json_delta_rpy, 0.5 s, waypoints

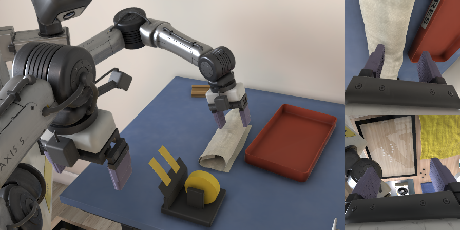R 203 -284 302, 12 17 -98, 80 -60 0, 94. L 585 93 82, 24 -20 -95, 74 -60 31, 63. Base. Camera 226 -755 669, 18 83 -53, 97 -23 -3

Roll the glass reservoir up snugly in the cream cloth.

{"right": {"position": {"x": 0.5, "y": -0.5, "z": 0.0}}, "left": {"position": {"x": 24.6, "y": -20.0, "z": -21.7}, "rotation": {"roll": 4.5, "pitch": 5.6, "yaw": 0.8}, "grip": 0.36}, "base": {"forward": -0.1, "left": 0.0, "turn_left": 0.0}}
